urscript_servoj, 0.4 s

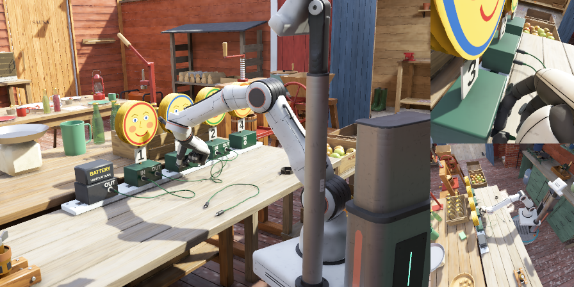R joints -20 30 84 -66 67 109, 778 114 45, 38 11 -92, 27 -96 0, 0, tips 26 51 155, 33 77 158, 9 63 95, -14 59 85, -30 58 77. Torso joints 353. Base. Camera -825 866 609, 84 -47 -26, -50 -87 -3
servoj([-0.3532, 0.5255, 1.4678, -1.1575, 1.1651, 1.8990])
rq_move(255)
set_thumb([0.026, 0.051, 0.155])
set_index([0.033, 0.077, 0.158])
set_middle([0.009, 0.063, 0.095])
set_ring([-0.014, 0.059, 0.085])
set_little([-0.030, 0.058, 0.077])
set_torso([0.353])
set_base([0.000, 0.000, 0.0000])

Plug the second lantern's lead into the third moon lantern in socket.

servoj([-0.3525, 0.5223, 1.4723, -1.1606, 1.1531, 1.8994])
set_thumb([0.026, 0.056, 0.153])
set_index([0.030, 0.072, 0.154])
set_middle([0.009, 0.063, 0.094])
set_ring([-0.015, 0.060, 0.084])
set_little([-0.030, 0.058, 0.076])
set_base([0.000, 0.000, 0.0002])
